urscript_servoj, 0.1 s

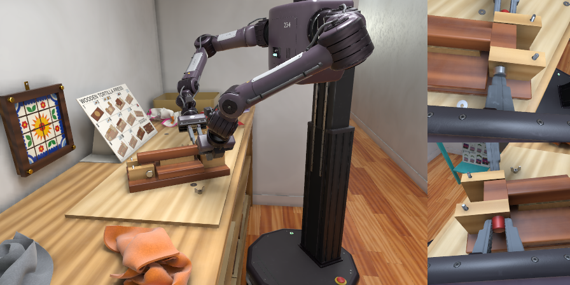R joints 80 49 -117 98 -14 23 -125, 464 -41 917, 3 81 -59, 100 -4 0, 19. L joints 81 53 -111 97 -32 24 46, 469 103 911, -2 -69 -72, -100 2 0, 0. Torso joints 798. Base. Camera 765 993 1279, -31 -89 -32, -94 34 -4
servoj([1.3987, 0.8477, -2.0424, 1.7167, -0.2448, 0.4028, -2.1763]) # right
rq_move(212) # right
servoj([1.4111, 0.9197, -1.9349, 1.6881, -0.5642, 0.4136, 0.8028]) # left
rq_move(255) # left
set_torso([0.798])
set_base([0.000, 0.000, 0.0000])

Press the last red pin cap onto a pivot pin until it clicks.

servoj([1.3844, 0.8319, -2.0360, 1.7107, -0.2272, 0.4002, -2.1743]) # right
rq_move(255) # right
servoj([1.4030, 0.9079, -1.9281, 1.6865, -0.5484, 0.4244, 0.8021]) # left
set_base([0.000, 0.000, -0.0004])
